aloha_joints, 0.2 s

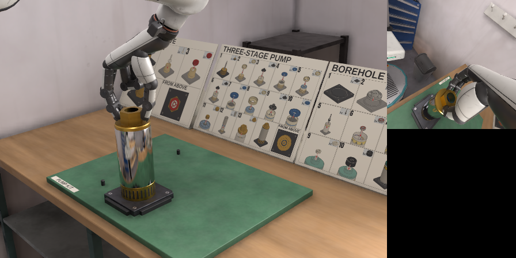R joints -2 22 82 -2 110 -150, 566 132 240, -1 -1 -100, -38 93 0, 42, tips 21 34 177, 34 96 178, 9 99 178, -14 57 92, -30 56 84. Torso joints 484. Base. Camera -61 -712 594, 65 67 -36, 71 -71 -4
[-0.030, 0.390, 1.436, -0.029, 1.925, -2.624, 0.31, 0.021, 0.034, 0.177, 0.034, 0.096, 0.178, 0.009, 0.099, 0.178, -0.014, 0.057, 0.092, -0.030, 0.056, 0.084, 0.484, 0.000, 0.000, 0.000]

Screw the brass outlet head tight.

[-0.009, 0.316, 1.538, 0.097, 1.749, -2.408, 0.19, 0.024, 0.064, 0.168, 0.032, 0.081, 0.174, 0.009, 0.086, 0.173, -0.014, 0.057, 0.088, -0.029, 0.056, 0.080, 0.484, 0.000, 0.000, 0.000]
